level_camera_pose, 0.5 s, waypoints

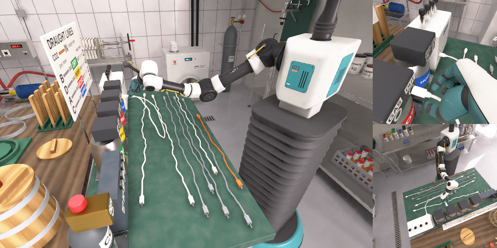R -310 435 931, -51 85 -14, -25 0 97, 12, tips 15 28 124, 15 66 126, 6 43 74, -10 40 66, -21 39 60. Base. Camera 1444, 0 56 83, 100 1 0
R422609483449585486475500597012t500500500i500500500m500500500r500500500l500500500 B500500500

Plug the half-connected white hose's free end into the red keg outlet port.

R422608482449585486475500597000t500509500i501487500m500500499
